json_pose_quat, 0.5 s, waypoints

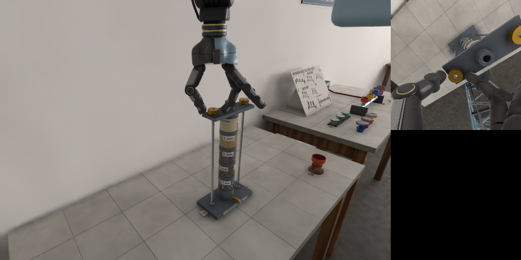R 581 8 374, 0 0 -100, -49 -87 0, 39, tips 0 -32 176, 30 125 157, 0 30 178, -30 122 159. Base. Camera 107 344 568, 79 -46 -42, -51 -86 -2
{"arm": {"position": [0.581, 0.008, 0.374], "rotation": [0.002, 0.968, -0.252, 0.001], "gripper": 0.039, "thumb": [0.000, -0.032, 0.176], "index": [0.030, 0.125, 0.157], "middle": [0.000, 0.030, 0.178], "ring": [-0.030, 0.122, 0.159]}, "base": [0.000, 0.000, 0.000]}

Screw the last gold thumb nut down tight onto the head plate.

{"arm": {"position": [0.581, 0.009, 0.374], "rotation": [0.001, 0.966, -0.257, 0.001], "gripper": 0.028, "thumb": [0.000, -0.027, 0.176], "middle": [0.000, 0.025, 0.178], "ring": [-0.030, 0.124, 0.157]}}
